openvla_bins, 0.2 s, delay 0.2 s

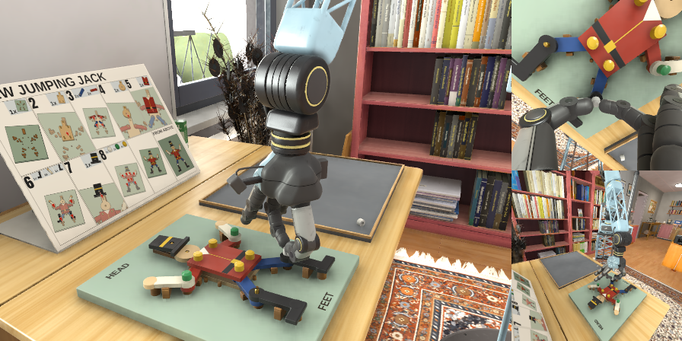R 53 131 686, 0 92 38, -38 -35 86, 8, tips 0 -18 158, 30 115 165, 0 13 160, -30 114 166. Base. Camera 421, -1 -94 -35

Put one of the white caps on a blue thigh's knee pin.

128 128 128 128 128 128 8 128 128 128 128 128 128 128 128 128 128 128 128 128 128 128
